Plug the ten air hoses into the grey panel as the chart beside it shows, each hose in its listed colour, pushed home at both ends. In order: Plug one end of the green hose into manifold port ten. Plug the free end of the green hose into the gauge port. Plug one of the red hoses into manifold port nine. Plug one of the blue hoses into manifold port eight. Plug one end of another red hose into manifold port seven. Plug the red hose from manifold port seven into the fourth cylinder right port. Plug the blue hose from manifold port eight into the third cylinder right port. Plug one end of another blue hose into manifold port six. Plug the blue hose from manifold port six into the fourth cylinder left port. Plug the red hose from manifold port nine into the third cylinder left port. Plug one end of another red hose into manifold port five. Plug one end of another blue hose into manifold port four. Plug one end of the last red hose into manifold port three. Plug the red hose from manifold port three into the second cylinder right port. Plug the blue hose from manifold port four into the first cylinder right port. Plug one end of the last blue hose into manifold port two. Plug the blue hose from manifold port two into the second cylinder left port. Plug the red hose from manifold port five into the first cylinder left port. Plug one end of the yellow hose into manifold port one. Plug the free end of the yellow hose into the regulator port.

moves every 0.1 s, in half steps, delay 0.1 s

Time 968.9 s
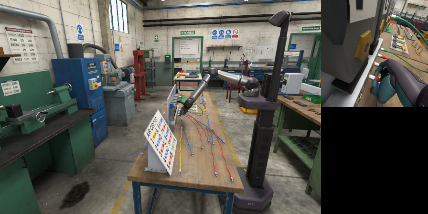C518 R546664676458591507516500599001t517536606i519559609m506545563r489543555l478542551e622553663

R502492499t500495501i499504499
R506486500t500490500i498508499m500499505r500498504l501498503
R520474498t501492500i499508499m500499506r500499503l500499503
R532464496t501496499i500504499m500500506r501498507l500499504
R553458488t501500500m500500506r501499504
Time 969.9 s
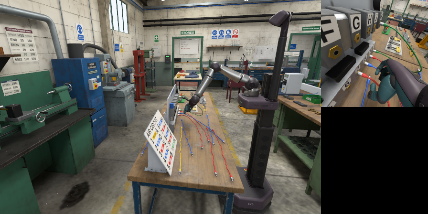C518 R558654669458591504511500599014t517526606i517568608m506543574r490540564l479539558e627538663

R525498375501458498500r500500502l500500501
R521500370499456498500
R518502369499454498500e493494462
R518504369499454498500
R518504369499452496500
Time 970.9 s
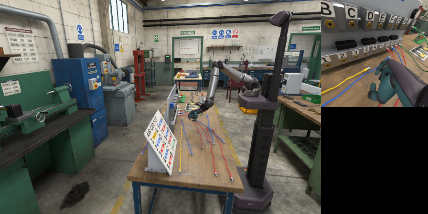C518 R568655616466592481450500587014t517526606i517568608m506543574r490540566l479539559e625534644

R517504371500454500500
R517502369502452499500e492516452
R517504369502454499500
R517504369501454498500
R517504369501454498500
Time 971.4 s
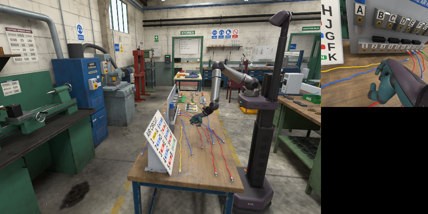C518 R571656588476593472424500565014t517526606i517568608m506543574r490540566l479539559e623537633

R518502367502454499500
R518504367502454499500
R518504369502454499500
R515510378500456500500
R515516391500460500500
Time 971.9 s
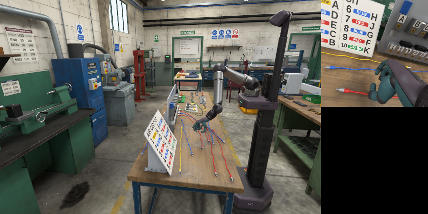C518 R575657560487594468407500537014t517526606i517568608m506543574r490540566l479539559e623541621

R512534417500470500500e491548463
R510548443500480500500
R505562469500488500500
R504562486
R503552497
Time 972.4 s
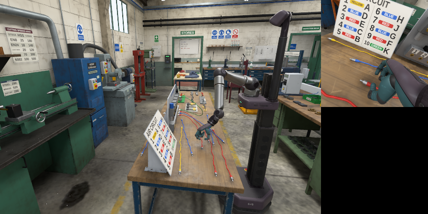C518 R577665543495594467401500517014t517526606i517568608m506543574r490540566l479539559e622550613

R503538503
R501520504
hold
hold
hold
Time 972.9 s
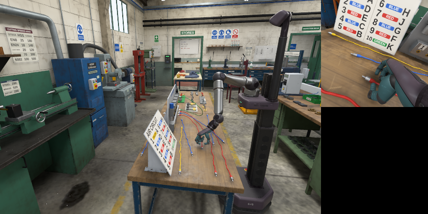C518 R577673542495594466401500516014t517526606i517568608m506543574r490540566l479539559e620556612

R501502498500502500500t500502500i500499500
R500510494t501505499i501495499m500500499r500500499l500500499
R499518490500504500500t500503500i500497500m500500501r499500500l501500500
R500524492t501506498i501494498m500500499r500500499l500500499
R502526493t500499501i500500501m500500501r500500501l500500501
R501524498t500502499i501495499m500500499r500500499l500500499
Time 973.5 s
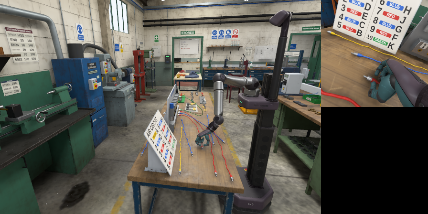C518 R577676541494594467402500518008t518531606i518564607m506543574r490540565l479539559e620559610

R502520501t500497501i500502501m500500501r500500501l500500501
R501514502
Rt500498501i499503501
hold
hold
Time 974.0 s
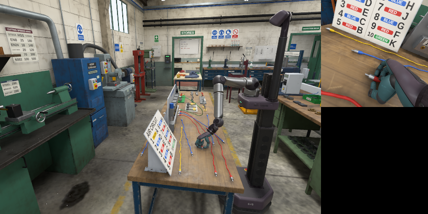C518 R576680540494594466402500518009t518530606i518564608m506543574r490540566l478539560e620563609

Rt500505500i501495500
hold
hold
Ri500495500
Rt500501499i500496498m500500499r500500499l501500499
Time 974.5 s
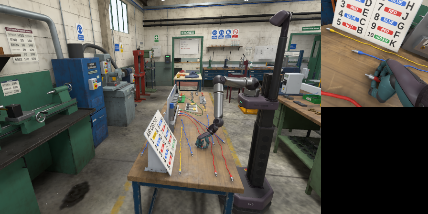C518 R576680540494594466402500518003t518533606i519560608m506543574r490540566l478539560e620563608

Rt501509495i502489494m500500497r500500497l501501498
Rt502517490i504484489l501500497
Rt502518489i504484489m500500497r500500497l501500497
Rt501516492i503485492m500500497r500500497l501500497
Rt501511495i502489495m500500497r500500497
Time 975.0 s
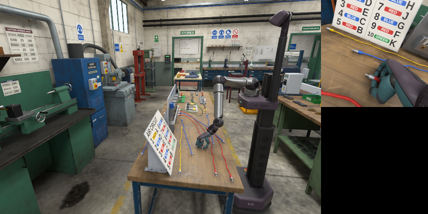C518 R576680540494594467402500518000t518535605i519557606m507543571r490540563l479539557e620563608

Rt500508497i501492497m500500497r500500497l500500498
R502500501t501510495i502490495m500500497r500500497l500500498
Rt501513494i502488494m500500497l500500498
Rt502515492i503486492m500500497r500501497l500501498
Rt502517491i503484491m500500497
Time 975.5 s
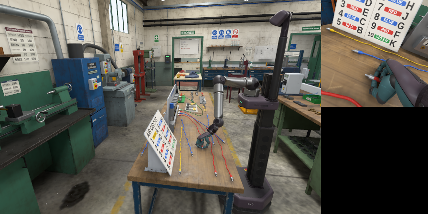C518 R577680540494594467402500518001t518535605i518557607m507543566r490540559l479539553e620563608

Rt502518489i504483489m500501498l500501499
Rt502519489i504482489r499501499l500501499
Rm500501499
Rm500501499r499501499l500501499
hold
R503500503
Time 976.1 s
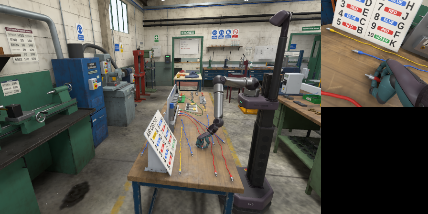C518 R576680540494594467402500518001t518535605i519557607m507545563r490542556l478542551e620563608

R504492505
R505480511
R506458521500502500500t502518490i503484490r500501499
R508438533498504501500t502513493i503487493m500500499l500501499
R514424552500510500500t501509496i501491496m500501499
R520420571500514500500t501508496i501492496
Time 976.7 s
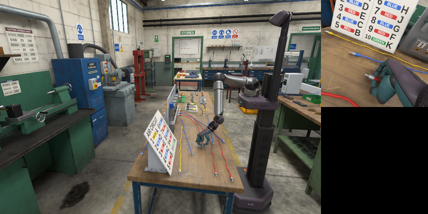C518 R577673544494594466402500519001t518535605i518557607m507545562r490543555l478542550e620558611

R524424593502522499500i502492495r500501500e510422560
R529432608502528499500t501511495i502489494m500499501l501499501
R530440620502534499500t502513493i503487492
R532444624502538499500t502515492i503486491
R531450629502538499500t502517491i503484490
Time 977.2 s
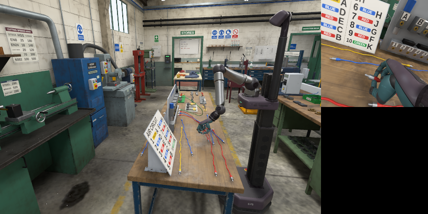C518 R582659564488594469407500537001t518535605i518557608m507545562r490543555l478542551e622542623

R530456631502540499500t502518489i504482488
R526460634502540499500t503519488i504481487
R524464635501540498500
R523464637501540498500t502519489e530452564
R519464638501540498500
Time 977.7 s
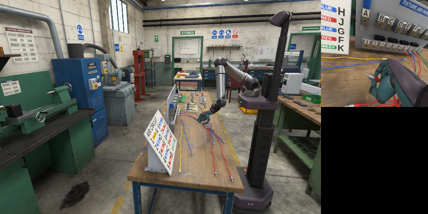C518 R587650591480594474421500561001t519535605i518557607m507545562r490543556l478542551e628529635

R515464638502540499500t501515492i503485490
R510464637502540499500t501510495i503489494m500501499r500500499l500501499
R508466636502538499500t500507496i501491495
R504466637502538499500i499491495
R500466636501538498500t501508496
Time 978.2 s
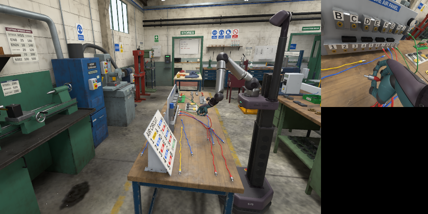C518 R589643620474595481442500581002t518535605i520558608m507546562r490543555l478543550e636519647

R497466635501538498500e544468549
R493466634501540498500
R489466635502538499500
R485464634502538499500
R483464637502538499500
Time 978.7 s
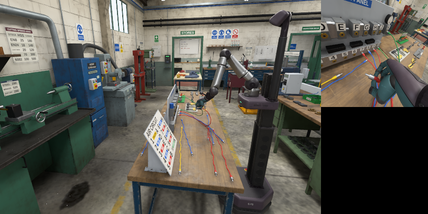C518 R587636648471595490466500594002t519535605i518558608m507546562r490543555l478543550e645512657

R481464636499538498500m500499501r500500501l500499501
R479466636499538498500
R476466635499538498500
R473466632502538499500e512508540
R470468628502536499500
